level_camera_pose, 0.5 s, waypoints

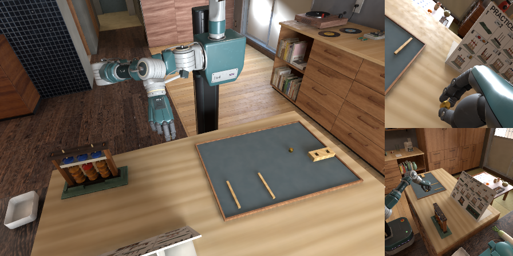R -106 480 550, 2 100 -1, 23 -1 -97, 7, tips 16 35 124, 24 57 126, 6 57 125, -10 43 56, -22 42 51. Base. Camera 1444, -4 64 77, 100 6 0
R473620388502600499523499403007t500500500i500500500m500500500r500500500l500500500 B500500500

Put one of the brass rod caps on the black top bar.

R427607378501600498523498403000t502512496i498492497m500496498l501499501
